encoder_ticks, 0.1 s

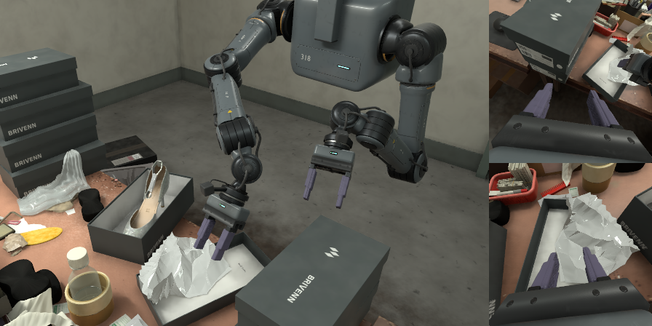R joints 72 -8 -91 48 -48 -42 -54, 670 97 71, 63 3 -78, 5 -100 0, 47. L joints -3 8 0 139 -62 -98 -98, 436 244 170, 67 23 -71, 33 -94 0, 67. Torso joints 365. Base. Camera 1142 624 729, -64 -57 -51, -68 74 2
2870,1959,1018,2598,1499,1566,1439,47,2015,2145,2050,3630,1343,929,930,67,365,0,0,2048

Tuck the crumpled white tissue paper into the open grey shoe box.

2848,1934,988,2532,1559,1597,1401,47,2015,2146,2049,3630,1342,930,931,67,365,0,0,2048
